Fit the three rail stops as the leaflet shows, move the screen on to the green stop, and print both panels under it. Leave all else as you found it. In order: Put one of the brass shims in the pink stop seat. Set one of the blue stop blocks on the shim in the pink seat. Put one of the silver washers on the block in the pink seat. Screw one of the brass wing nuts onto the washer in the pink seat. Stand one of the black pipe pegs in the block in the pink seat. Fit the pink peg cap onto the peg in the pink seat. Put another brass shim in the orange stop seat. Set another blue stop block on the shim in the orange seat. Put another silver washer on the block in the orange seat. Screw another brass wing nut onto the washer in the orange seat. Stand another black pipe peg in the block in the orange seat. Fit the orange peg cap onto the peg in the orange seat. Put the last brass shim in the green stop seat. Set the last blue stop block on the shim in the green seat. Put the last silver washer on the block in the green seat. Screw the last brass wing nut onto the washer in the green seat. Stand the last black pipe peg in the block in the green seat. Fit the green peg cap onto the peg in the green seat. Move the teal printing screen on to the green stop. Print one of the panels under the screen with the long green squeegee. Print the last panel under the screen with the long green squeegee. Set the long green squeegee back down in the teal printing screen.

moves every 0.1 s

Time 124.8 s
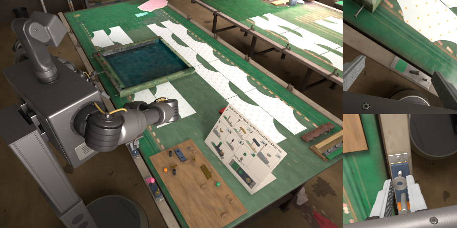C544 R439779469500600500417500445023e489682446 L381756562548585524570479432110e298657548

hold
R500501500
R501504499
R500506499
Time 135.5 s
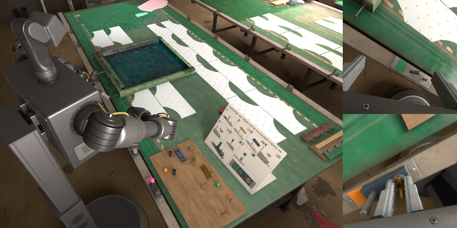C544 R439787469500600500512500401016e486698435 L381756562548585524570479432110e298657548

R500501500500551500500e499498502
R500501500500551500500e499500500
R500501500500551500500e499500501
R500501500500549500500
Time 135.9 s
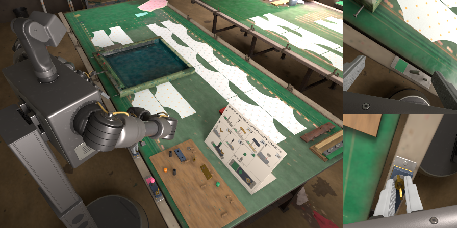C544 R439787469500600500444501417016e486698436 L381757562548585524570479432110e298657548

R500500500500531500500e499502499
R500499500500512500500
hold
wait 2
R500498500500500500511
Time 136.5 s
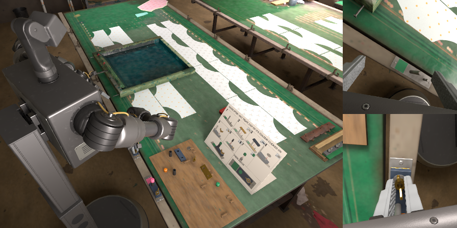C544 R439787469500600500429501429016e486698435 L381756562548585524570479432110e298657548

hold
hold
R500500500
R499498499500500500513e501496503
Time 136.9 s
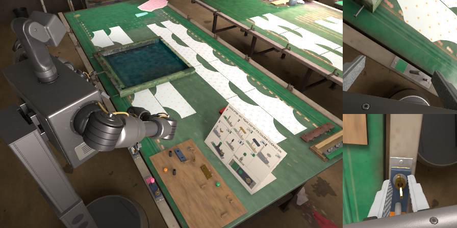C544 R439787469500600500429501429027e486698435 L381756562548585524570479432110e298657548

R497495497e502493506
R498493494e505491506
R503496489e509493500
R505499485e510497494
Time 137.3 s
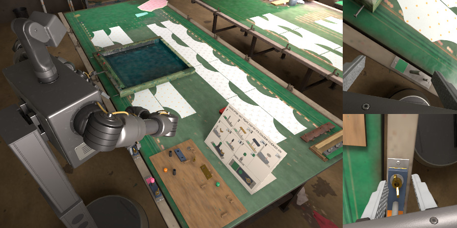C544 R439785467500600501429501429040e488695437 L381757563548585524570479432110e298657548

R503500483e508498494
R498500485e504497499
R493500488e500497504
R488500492e495499506
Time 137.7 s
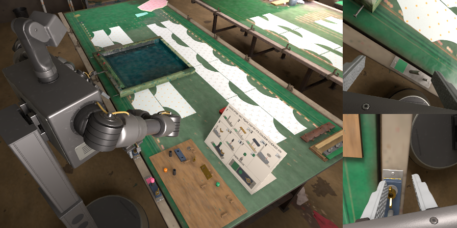C544 R439785461501600501429501429040e490694436 L381756562548585524570480432110e298657548

R484500496e490502507
R482500501e487502508
R482500506
R485500511
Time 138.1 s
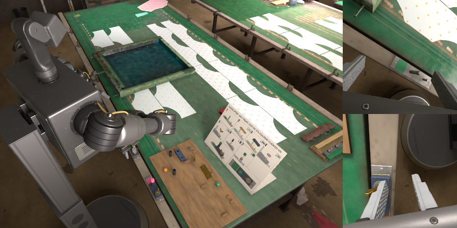C544 R433785461501600500429501429040e485695439 L381756562548585524570480432110e298657548

R488500515
R494500517
R500500516
R506500513
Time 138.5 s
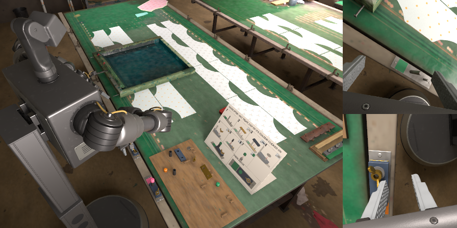C544 R430785467501600500429500429039e481694443 L381757563548585524570479432110e298657548

R510499510
R514500507
R517500502
R518500496500500500500
